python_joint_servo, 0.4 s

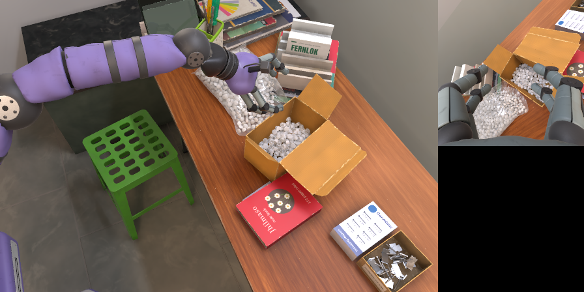R joints 64 55 -43 49 28 37 133, 131 -817 282, -13 -75 -65, -75 51 -43, 72, tips 18 -44 146, 18 44 147, -18 44 147, -18 -44 147. Torso joints 448. Camera -349 -472 917, 51 -21 -83, -40 -92 -1
arm.servo_j([1.121, 0.958, -0.756, 0.852, 0.492, 0.646, 2.313])
arm.gripper.move(0.072)
arm.move_thumb(0.018, -0.044, 0.146)
arm.move_index(0.018, 0.044, 0.147)
arm.move_middle(-0.018, 0.044, 0.147)
arm.move_ring(-0.018, -0.044, 0.147)
torso.move(0.448)

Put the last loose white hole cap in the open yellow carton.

arm.servo_j([1.116, 0.960, -0.760, 0.849, 0.490, 0.649, 2.320])
arm.move_thumb(0.018, -0.044, 0.147)
arm.move_ring(-0.018, -0.044, 0.146)
